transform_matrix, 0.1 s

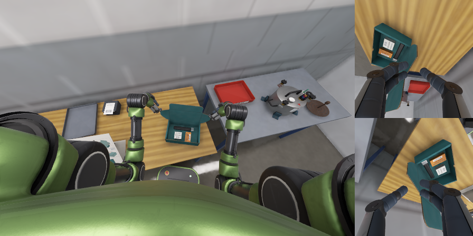R 508 -178 264, 17 38 -91, -89 46 2, 24, tips 0 -21 146, 12 20 147, -12 20 147. L 517 192 264, 16 -39 -91, 91 42 -1, 24, tips 0 21 146, 12 -19 146, -12 -20 147. Base. Camera 96 8 952, 46 6 -89, 12 -99 0
right matrix: -0.425 -0.889 0.174 0.508 -0.806 0.458 0.375 -0.178 -0.413 0.019 -0.910 0.264; gripper: 0.024; thumb: 0.000 -0.021 0.146; index: 0.012 0.020 0.147; middle: -0.012 0.020 0.147
left matrix: -0.384 0.909 0.163 0.517 0.823 0.417 -0.386 0.192 -0.419 -0.014 -0.908 0.264; gripper: 0.024; thumb: 0.000 0.021 0.146; index: 0.012 -0.019 0.146; middle: -0.012 -0.020 0.147
base: 0.000 0.000 0.000

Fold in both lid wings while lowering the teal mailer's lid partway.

right matrix: -0.418 -0.892 0.170 0.516 -0.809 0.451 0.377 -0.166 -0.413 0.020 -0.911 0.230; gripper: 0.019; thumb: 0.000 -0.017 0.145; index: 0.012 0.017 0.146; middle: -0.012 0.017 0.146
left matrix: -0.391 0.905 0.166 0.522 0.819 0.425 -0.385 0.175 -0.419 -0.015 -0.908 0.230; gripper: 0.018; thumb: 0.000 0.017 0.145; index: 0.012 -0.017 0.146; middle: -0.012 -0.017 0.146
